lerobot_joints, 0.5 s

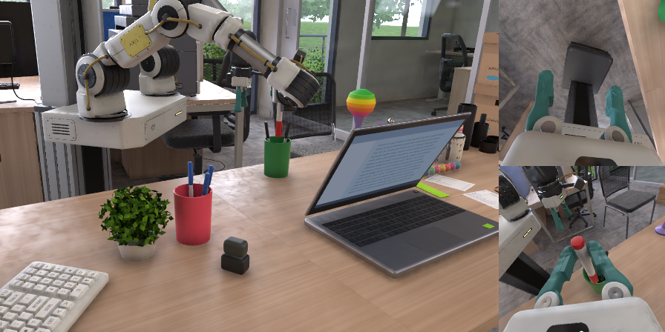R joints 16 50 10 73 -124 -102 52, 502 -83 983, -33 92 -23, 94 34 1, 15. L joints -20 2 -9 131 0 47 11, 351 121 905, 0 0 -100, 0 -100 0, 72. Torso joints 569. Camera 651 -1212 1171, -19 93 -32, 98 21 3
{"right_j1.pos": 15.6, "right_j2.pos": 49.9, "right_j3.pos": 10.2, "right_j4.pos": 73.2, "right_j5.pos": -123.7, "right_j6.pos": -102.2, "right_j7.pos": 51.6, "right_grip.pos": 21, "left_j1.pos": -20.1, "left_j2.pos": 1.7, "left_j3.pos": -8.8, "left_j4.pos": 131.4, "left_j5.pos": 0.2, "left_j6.pos": 46.9, "left_j7.pos": 11.2, "left_grip.pos": 100, "t1.pos": 569.4}

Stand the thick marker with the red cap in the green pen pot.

{"right_j1.pos": 14.0, "right_j2.pos": 49.5, "right_j3.pos": 11.1, "right_j4.pos": 73.5, "right_j5.pos": -122.9, "right_j6.pos": -100.6, "right_j7.pos": 53.2, "right_grip.pos": 0, "left_j1.pos": -20.0, "left_j2.pos": 1.7, "left_j3.pos": -8.8, "left_j4.pos": 131.4, "left_j5.pos": 0.3, "left_j6.pos": 47.0, "left_j7.pos": 11.1, "left_grip.pos": 100, "t1.pos": 569.1}
